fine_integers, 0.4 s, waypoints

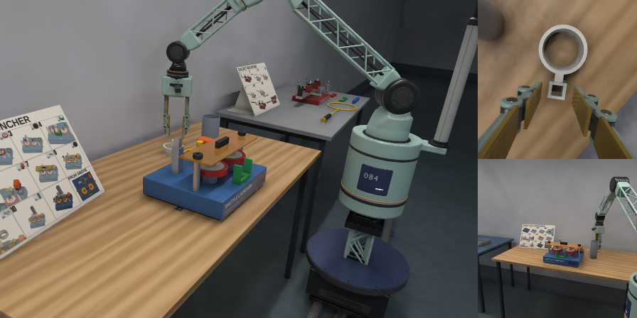R 383 -831 64, 0 0 -100, 46 -89 0, 55. Base. Camera 1718 58 570, -86 -37 -36, -43 90 9
38274,-83149,6351,-30507,-7413,65,5496,0,0,0

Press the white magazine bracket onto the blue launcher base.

38107,-83252,2497,-30568,-7427,-19,5496,-9,-2,0
